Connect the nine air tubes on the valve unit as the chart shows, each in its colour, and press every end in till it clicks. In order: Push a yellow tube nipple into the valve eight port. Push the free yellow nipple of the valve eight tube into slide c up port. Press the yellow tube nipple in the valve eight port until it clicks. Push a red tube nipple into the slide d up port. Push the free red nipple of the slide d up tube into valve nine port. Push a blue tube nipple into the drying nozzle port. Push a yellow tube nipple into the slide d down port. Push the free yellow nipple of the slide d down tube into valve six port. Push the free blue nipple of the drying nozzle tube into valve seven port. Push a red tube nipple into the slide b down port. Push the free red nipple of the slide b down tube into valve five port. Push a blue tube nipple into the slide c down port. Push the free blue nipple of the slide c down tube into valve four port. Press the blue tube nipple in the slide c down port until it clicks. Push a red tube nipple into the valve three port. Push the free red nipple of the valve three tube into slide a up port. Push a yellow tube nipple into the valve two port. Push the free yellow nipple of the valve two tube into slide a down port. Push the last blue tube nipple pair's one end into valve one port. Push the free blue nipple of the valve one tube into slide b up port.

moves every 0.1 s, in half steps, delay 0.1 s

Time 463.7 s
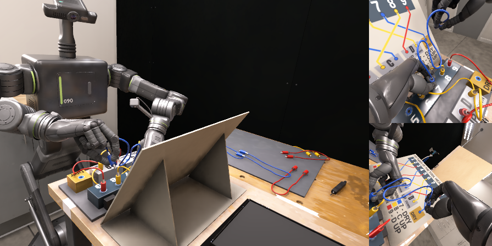C519 R464565367566574485576436513006t515535624i525555626m507557625r490543556l478542551e337550364 L471592399451586486466495594005t516464625i524444625m506443625r490458557l478458551e495562506

L502518512482500506500
L496516512482500492500t501473489
L492514512488500482500e504504524
L488514506500498478500
L488514500512498480500
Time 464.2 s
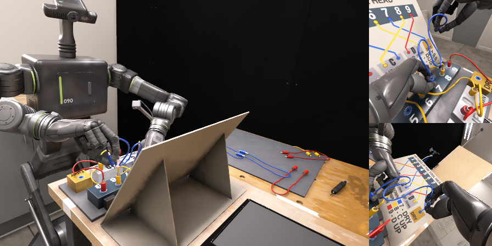C519 R464565367566574485576436513006t515535624i525555626m507557625r490543556l478542551e337550364 L471593400453585475466509594005t517462624i524442626m507442626r490457556l478458551e496566512

L490514496520500486500
L494512492524500498500
L498514492524500510500
L504514494516500520500
L506516500504500520500
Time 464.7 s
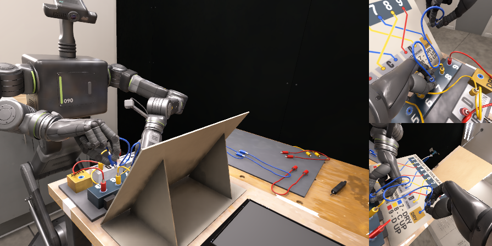C519 R464565367566574485576436513006t515535624i525555626m507557625r490543556l478542551e337550364 L470593399457589489466495594005t517463625i524444625m507443626r490457556l478458551e495561505

L506516506492500516500
L502516508486500506500
L498516506490500494500
L496516504496500490500
L496516504
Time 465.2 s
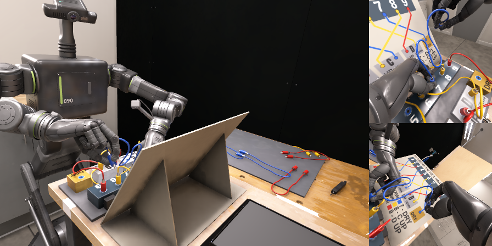C519 R464565367566574485576436513006t515535624i525555626m507557625r490543556l478542551e337550364 L470593399452586482466500594005t517463625i524443625m507443625r490457556l478458551e495565508

hold
hold
L498510504t501476490i498511496m499512494
L498506504t499488495i499503498m499504497r500501503l501501502
L498504504t498504499i500494500m500494499r500501504l501502506
L498502502t498510500i501490500m500490500r500502506l501502507
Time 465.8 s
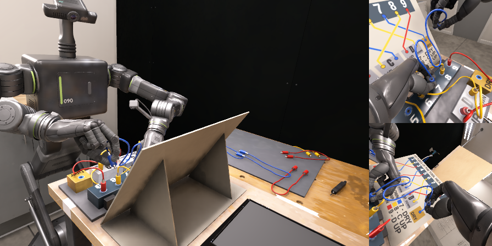C519 R464565367566574485576436513006t515535624i525555626m507557625r490543556l478542551e337550364 L470593399453587483466501594006t517463624i524442625m506442625r490458558l479459552e496564508

L500500502t498512500i500490500m500490501l500501505
R498496506502500500500 L500492504t498510500i500494500m500492501l500500503
R486498514508500508500 L502474506t499507500i499499500m500494501r500500502l500500502
R474500524518500516500 L506450506m500497500r500500502
R464498530524502522500 L510422508498498498500m500501500r500500502e512458498
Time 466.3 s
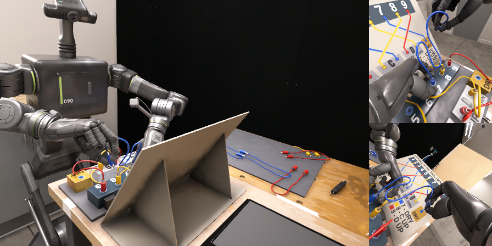C519 R462566368563577488578438511006t515535624i525555626m507557625r490543556l478542551e336550364 L471591399453587483466500594030t515477624i524432625m506430625r490460564l479461559e496563508

R460500536528502526500 L510406510496498494500t500498500r500500502e514448502
R458502536530502528500 L504410512490496486500t501496500m500502500
R458502536530502528500 L494430512482496478500
R460502536530502528500 L488456514478494474500
R460502536530502528500 L486470514478494472500
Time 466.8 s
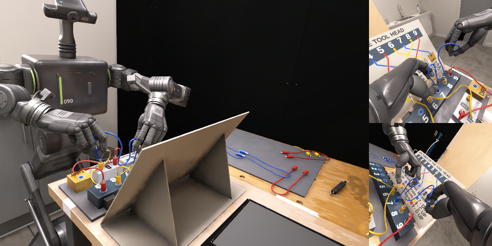C519 R451567377544589509590456495006t515535624i525555626m507557625r490543556l478542551e332545364 L472571401464590474464513593027t515474624i523433625m506432625r490460566l479461560e499554510

R460502536530500528500 L484482512478494470500
R458506536530500528500 L482488512478494470500
R458508536528502528500 L480492512478494472500
R458512536528502526500 L480492512476492472500
R460522534530502526500 L482494512476492472500
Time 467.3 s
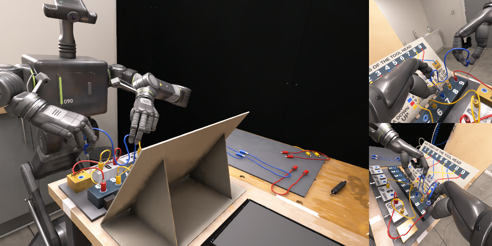C519 R440569387523592532597481485006t515535624i525555625m507557625r490543556l478542551e329543365 L469568403489588455466540585026t515474624i523433625m506432625r490460566l479461560e499555515

R462536532530502526500 L484494510478494472500e494524504
R472554526520500520500 L486494508482494476500
R484566516510500512500 L488494508484496480500
R494564508 L488496508486496484500
R500550502 L492496506490498488500
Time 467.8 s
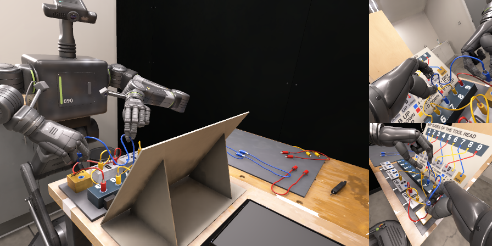C519 R432581393509587549598500482006t515535624i524555625m507557625r490543556l478542551e327545366 L466566404509579440472560575026t515474624i523433625m506432625r490460566l479461560e498562516

R500528502 L494498506494498492500
R500510504500500500500
R500498504
hold
L500498502
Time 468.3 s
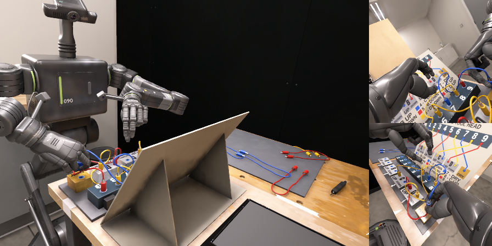C519 R433587394509587549598500482006t515535624i524555625m507557625r490543556l478542551e326547366 L465566405514576437474564572026t515474624i523433625m506432625r490460566l479461560e497565516

hold
hold
R500508502506498502500
R500518500510496502500
R500520500510498502500
R502514502
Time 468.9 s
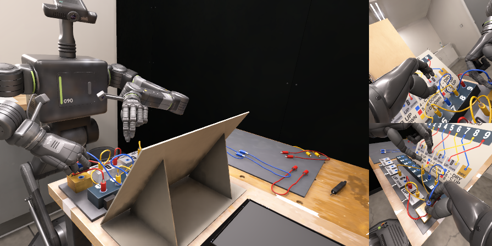C519 R432589393507585552599502484006t515535624i524555625m507557625r490543556l478542551e327548366 L465566405514576437474564572026t515474624i523433625m506432625r490460566l479461560e497565516

R500510504
R500508504
R498506504
hold
hold
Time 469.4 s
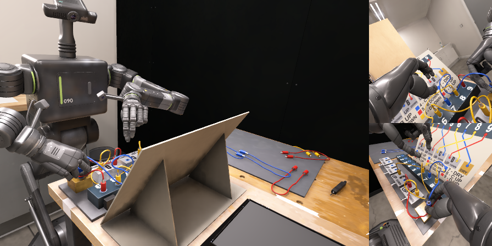C519 R433591393507584554599502484006t515535624i525555625m507557625r490543556l478542551e327550366 L465566405514576437474564572026t515474624i523433625m506432625r490460566l479461560e497565516

hold
R498504504t502520493i497489496m499491496r500500501
R498508504t502524491i496487495m499488495
R500512504500500508500
R502512504500500514500t503524490
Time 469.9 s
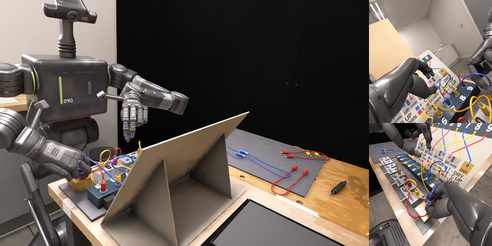C519 R433592393507584554599502483005t515536624i524555626m507557625r490543556l478542551e327550366 L465566405514576437474564572026t515474624i523433625m506432625r490460566l479461560e497565516

R502512508492498512500i497486494r500500499
R500514510484498504500
R494514512484498492500
R488516510492500482500
R486518504506500482500
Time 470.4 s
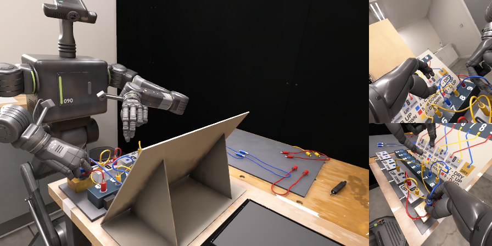C519 R433592394507588547599501484005t516536624i524555626m507557625r490543556l478542551e329549365 L465566405514576437474564572026t515474624i523433625m506432625r490460566l479461560e497565516

R488520498516498486500
R494516494522498494500
R498514494522498506500e506504498
R502512494516500518500
R506512498508500524500
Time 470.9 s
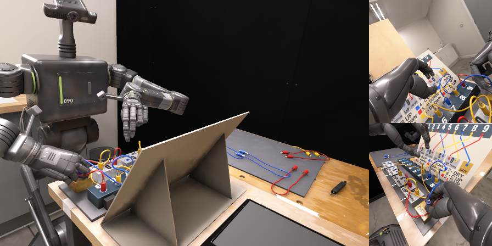C519 R432594393512580559599497484005t516536624i524556626m507557625r490543556l478542551e324551367 L465566405514576437474564572026t515474624i523433625m506432625r490460566l479461560e497565516

R506512502496500526500
R506512506486498520500
R500512510482498508500
R496512510484500496500
R492514506494500490500
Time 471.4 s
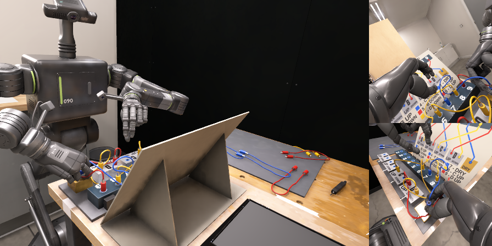C519 R433593393502585553598507484005t516535624i524554625m507556625r490543556l478542551e331549365 L465566405514576437474564572026t515474624i523433625m506432625r490460566l479461560e497565516

R492516502504500490500
hold
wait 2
R496510502t502522491i497489495m498490495r499500501l500500501
R496504502t500510496i499499498m499498498r500499504l500500503
R496502502t499495500i501509500m500508500r500498508l501498506
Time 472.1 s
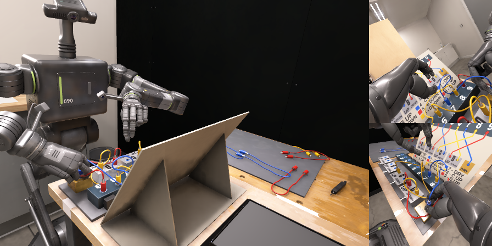C519 R433593393508584553599501484005t516535624i524555625m507557625r490543556l478542551e327549366 L465566405514576437474564572026t515474624i523433625m506432625r490460566l479461560e497565516

R498500502t499490501i501510500m500510501r500499506l501498506
R500498502t499488501i501512500m500511501r500500502l501498505
R500494502t500493501i499507500m500510502r500500502 L502496508500500502500
R500490500t500498500m500508501r500500502 L516492532504494504500
R500484498i499500500m500505501l500500501 L533488562508488506500e515474550
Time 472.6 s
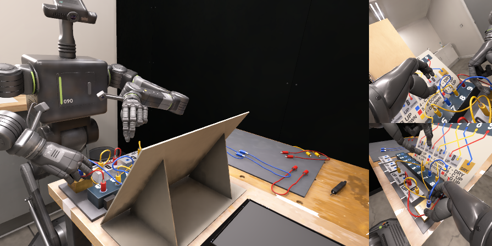C519 R432593393507584553599502484028t515525624i524568625m506568625r490541563l479539559e327549366 L465566405514576437474564572026t515474624i523433625m506432625r490460566l479461560e497565516

R500468496m500499500r500500501 L545482585512484510500e517464572
R500452496m500497500r500499501 L549480595514482512500e515460584
R498442494m500496500 L551480599516482512500e509458588
R498442492m500498500 L551482599516482510500e503458592
R496440490500502500500 L553480599516482510500e495460594
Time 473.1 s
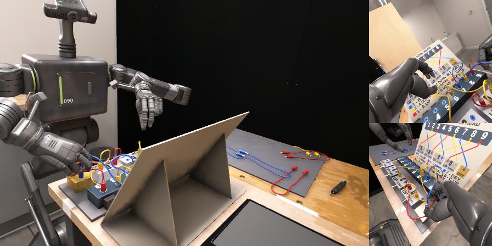C519 R432585392507584553599502484028t515525624i523568625m506569625r490540566l479539560e327547366 L476562425515583447459554574026t515474624i523433625m506432625r490460566l479461560e501556534

R492440486498504500500 L555480601516480512500e489460600
R488442484494508502500 L553480599514480512500e481460596
R484446480490510504500 L551482597514482512500
R482448478488512504500 L553480599516482512500
R478454476488514502500 L553480599516480512500
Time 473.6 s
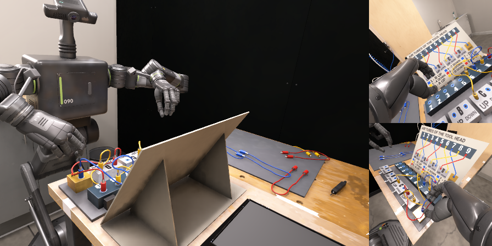C519 R430571387509586550598503479028t515525624i523568625m506568625r490540566l479539560e325542366 L490558451514591460442540571026t515474624i523433625m506432625r490460566l479461560e497546559

R478460474488514502500 L553480597516480510500
R478466474486514504500 L551482595516482510500
R478468474486516504500 L553482597516482512500
R478470474486516504500 L555482599514480512500
R480472476488514504500 L555480599514480512500
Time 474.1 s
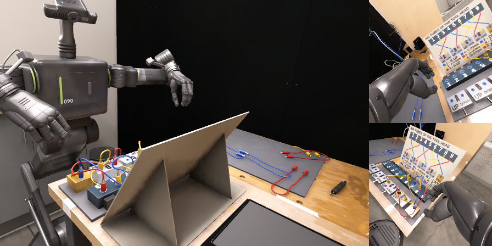C519 R425561380512592538594502466028t515525624i523568625m506568625r490540566l479539560e320539367 L503554476510596475428524565026t515474624i523433625m506432625r490460566l479461560e486541579

R482474480488514504500 L555482597516482512500
R484476480490512502500 L555482595516482510500
R486480482492510502500 L553482593516482510500
R488484484492508502500 L547484585514482510500
R490486488492508502500 L541486574512484508500
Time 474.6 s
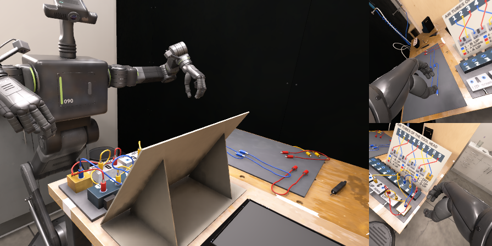C519 R420555375513595528589501455028t515525624i523568625m506568625r490540566l479539560e318537369 L517549502503599489416509554026t515474624i523433625m506432625r490460566l479461560e477538589

R492488490494506502500 L533490558510488506500
R492488490496506502500 L525492544508492504500
L514494524
L506498508502498502500
hold
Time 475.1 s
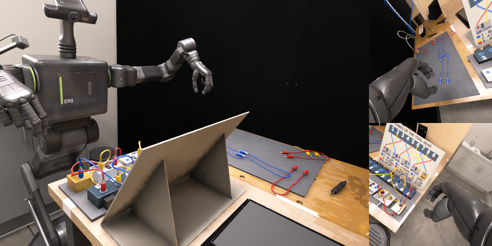C519 R418552372513597523587500450028t515525624i523568625m506568625r490540566l479539560e317536369 L524547516499600496411501546026t515474624i523433625m506432625r490460566l479461560e475538591

hold
hold
L498498498
R500498498
R500500496
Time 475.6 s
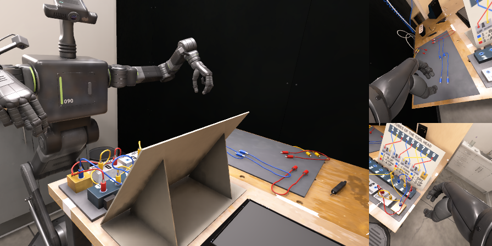C519 R418552372513597523587500450028t515525624i523568625m506568625r490540566l479539560e317536369 L524547516498600497411500546026t515474624i523433625m506432625r490460566l479461560e475538591

hold
hold
R500500498
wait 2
B500502499
B499508494
B497518488
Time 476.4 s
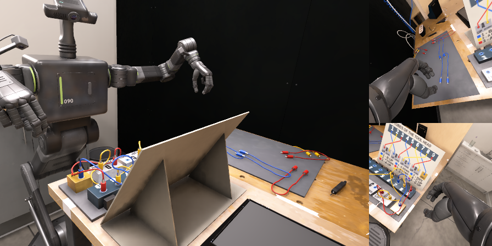C519 R418552372513596523587500450028t515525624i523568625m506568625r490540566l479539560e317536369 L524547516498600497411500546026t515474624i523433625m506432625r490460566l479461560e475538591

B496528482
B495537476
B494545470
L504502504500500500500 B493552466
B493557462
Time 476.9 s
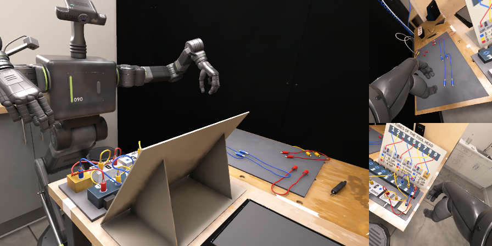C519 R417552382515596522583500444028t515525624i523568625m506568625r490540566l479539560e317536387 L534547518498600497415500552026t515474624i523433625m506432625r490460566l479461560e490538597

B492562459
B492566456
B492567456
B492568455
B492567456
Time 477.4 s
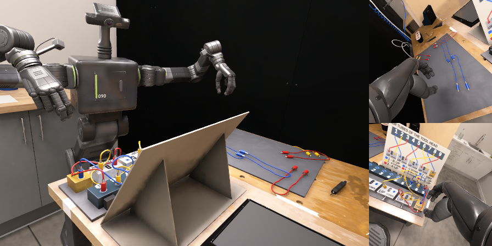C519 R419552405518596519574500432028t515525624i523568625m506568625r490540566l479539560e321536424 L555547522498600497423500564026t515474624i523433625m506432625r490460566l479461560e523538606

B492564457
B493560460
B493554464
B494548469
R496500496500500500500 B495540474
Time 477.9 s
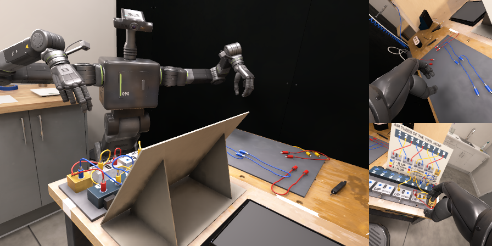C519 R425552427520597516563500422028t515525624i523568625m506568625r490540566l479539560e330536460 L577547523497600498434500575026t515474624i523433625m506432625r490460566l479461560e557538610

B496532479
R498500496 B497522485
B498512492
hold
hold
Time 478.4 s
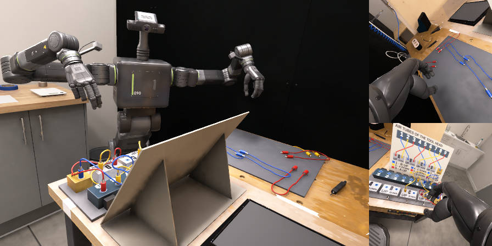C519 R429552436521597514557500418028t515525624i523568625m506568625r490540566l479539560e336536476 L587547521497600498439500579026t515474624i523433625m506432625r490460566l479461560e573538610

hold
hold
L504500502
hold
hold
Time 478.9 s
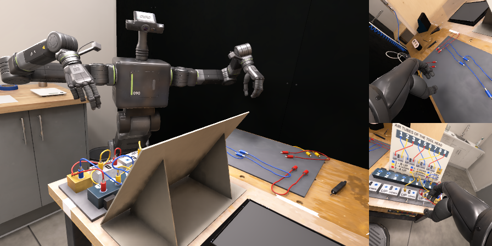C519 R428552436521597515557500418028t515525624i523568625m506568625r490540566l479539560e336536476 L586547521497600498439500579026t515474624i523433625m506432625r490460566l479461560e573538610

hold
L520512484500508500500t500501500i500499500m500499500
L544526465500516498500
L563540451500522498500
L571544447500526498500
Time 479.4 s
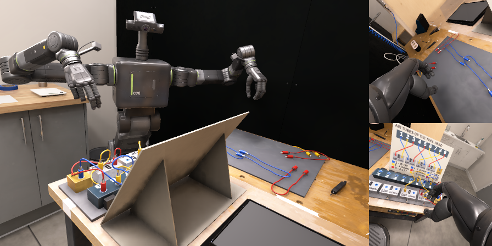C519 R428552436521597515557500418028t515525624i523568625m506568625r490540566l479539560e336536476 L590550518497600498443500582027t515474624i523432625m506432625r490460566l479461560e574538608

L577546445500528498500
L577546443500528498500
L573548443500528498500
L571550445500526496500
L571554447500526496500
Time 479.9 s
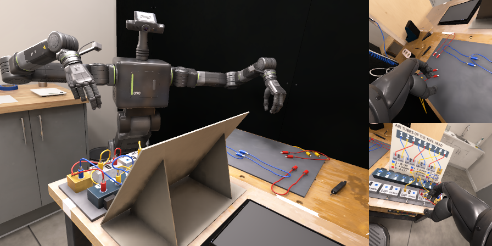C519 R428552436521597515557500418028t515525624i523568625m506568625r490540566l479539560e336536476 L609562504497600499465500594028t515475624i523432625m506431625r490460566l479461560e578542595

L567558449500524496500
L559564455500522498500
L554568459500520498500
L544566467498516498500
L536558474498514496500
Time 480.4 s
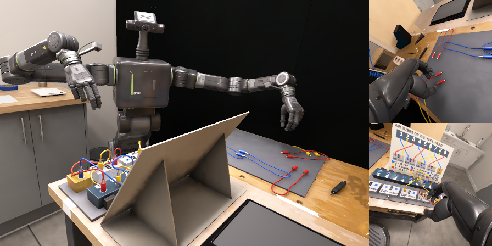C519 R428552435521597515557500418028t515525624i523568625m506568625r490540566l479539560e336536476 L626578492498600501485499599028t515475624i523432625m506431625r490460566l479461560e579548575

L526544482500510496500
L518534486500508498500
L510518492
hold
hold
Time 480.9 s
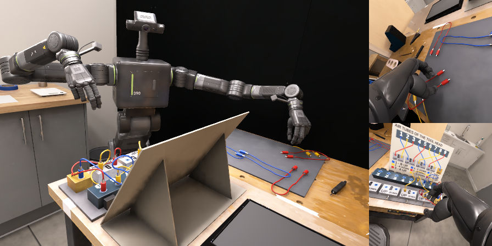C519 R428552435521597515557500418028t515525624i523568625m506568625r490540566l479539560e336536476 L633590487499600500493500600028t515475624i523432625m506431625r490460566l479461560e578550562

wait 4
L498496500
hold
hold
hold
L486520500500498500500e502508520
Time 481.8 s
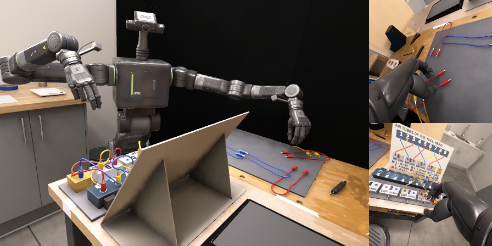C519 R428552435521597515557500418028t515525624i523568625m506568625r490540566l479539560e336536476 L633589487500600500493500600028t515475624i523432625m506431625r490460566l479461560e578550562

L474542500500496500500
L472554502500496500500
L480550500
L488544500
L494536500
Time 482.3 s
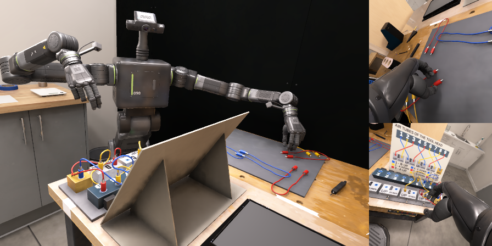C519 R428552435521597515557500418028t515525624i523568625m506568625r490540566l479539560e336536476 L628599486500600500491500600028t515475624i523432625m506431625r490460566l479461560e578555568

L498520502
hold
hold
hold
hold
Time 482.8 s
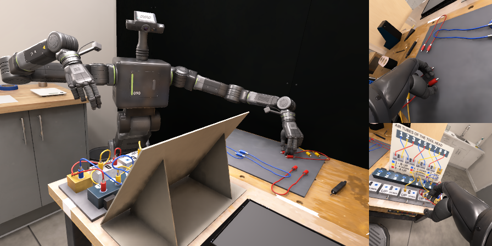C519 R428552435521597515557500418028t515525624i523568625m506568625r490540566l479539560e336536476 L628604486500600500491500600028t515475624i523432625m506432625r490460566l479461560e577557569

hold
Lm500500501
hold
hold
hold
